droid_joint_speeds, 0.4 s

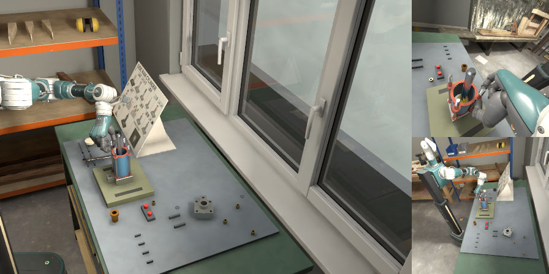R joints 66 -2 91 129 -104 -79 84, 79 -473 955, -14 -29 -95, -92 39 2, 6, tips 18 31 107, 19 59 109, 7 45 62, -10 44 56, -22 42 51. Torso joints 705. Base. Camera -1251 -705 1920, 83 -8 -56, -6 -100 6

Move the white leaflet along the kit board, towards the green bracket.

[0.09, -0.04, -0.26, 0.13, -0.22, -0.11, -0.13, 0.87, -0.002, -0.005, -0.003, -0.002, 0.014, -0.002, 0.000, 0.001, 0.020, 0.000, -0.005, 0.015, -0.001, -0.005, 0.015, -0.004, 0.000, 0.000, 0.000]
